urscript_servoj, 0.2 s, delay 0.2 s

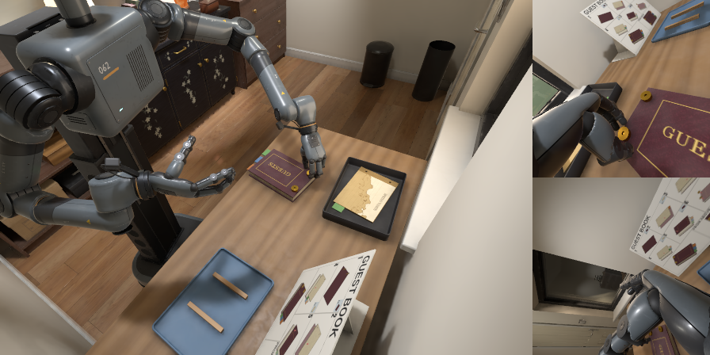R joints -33 23 8 134 -89 33 -127, 430 -171 364, 41 89 21, 87 -32 -38, 96, tips 17 -13 122, 29 106 123, 6 107 125, -18 107 121. L joints 51 54 -76 90 74 -30 -5, 606 147 50, -1 0 -100, -64 77 1, 32, tips 17 -22 123, 26 -71 124, 6 -71 124, -13 -40 67. Torso joints 743. Camera 716 -585 812, -24 64 -73, 95 30 -5
servoj([-0.5754, 0.3961, 0.1309, 2.3388, -1.5535, 0.5744, -2.2228]) # right
rq_move(0) # right
set_thumb([0.017, -0.013, 0.122]) # right
set_index([0.029, 0.106, 0.123]) # right
set_middle([0.006, 0.107, 0.125]) # right
set_ring([-0.018, 0.107, 0.121]) # right
servoj([0.8892, 0.9400, -1.3207, 1.5621, 1.2993, -0.5257, -0.0815]) # left
rq_move(170) # left
set_thumb([0.017, -0.022, 0.123]) # left
set_index([0.026, -0.071, 0.124]) # left
set_middle([0.006, -0.071, 0.124]) # left
set_ring([-0.013, -0.040, 0.067]) # left
set_torso([0.743])

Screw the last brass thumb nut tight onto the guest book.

servoj([-0.5755, 0.3951, 0.1306, 2.3370, -1.5514, 0.5748, -2.2262]) # right
servoj([0.7061, 0.8851, -1.1700, 1.6254, 0.7094, -0.6780, 0.6255]) # left
rq_move(169) # left
set_thumb([0.017, -0.022, 0.124]) # left
set_middle([0.006, -0.072, 0.125]) # left
